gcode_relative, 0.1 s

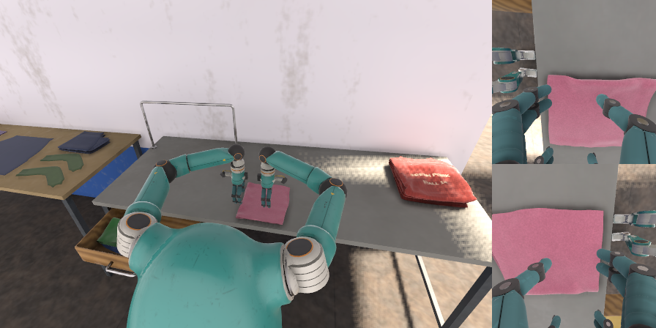R 548 -61 894, 1 0 -100, -100 0 -1, 67, tips 0 -43 145, 12 42 146, -12 42 146. L 548 72 893, 0 0 -100, 100 0 0, 67, tips 0 42 145, 12 -41 146, -12 -41 146. Base. Camera -332 -224 1683, 80 23 -55, 24 -97 -6

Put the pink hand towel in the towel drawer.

T1 G91 G1 X14.3 Y-7.1 Z-3.2 A0.1 B0.2 C0.0 S69.0
T2 G91 G1 X14.1 Y-6.4 Z-3.5 A0.1 B0.2 C0.0 S69.8
